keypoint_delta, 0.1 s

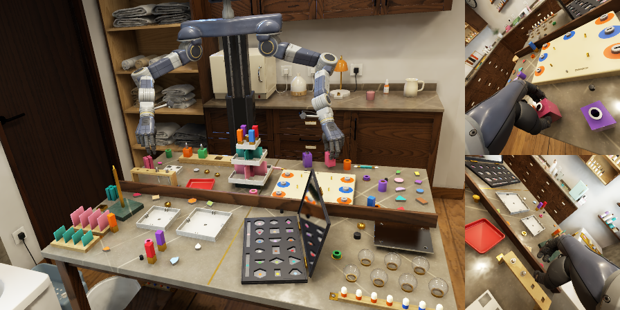R -390 580 1435, 0 100 -4, 0 -4 -100, 27, tips 15 26 124, 24 68 126, 6 68 125, -10 40 66, -21 39 60. L 367 689 1473, 1 100 -4, -23 4 97, 29, tips 15 -25 124, 24 -69 125, 6 -69 125, -10 -40 64, -21 -39 58. Base. Camera 752, -4 40 91, 100 9 0

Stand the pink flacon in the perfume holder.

R500500500500500505500499496t500500500i500500500m500500500r500500500l500500500 L500460500503498485496500514t502480494i499511497m500511496r500500497l501499497 B500500500
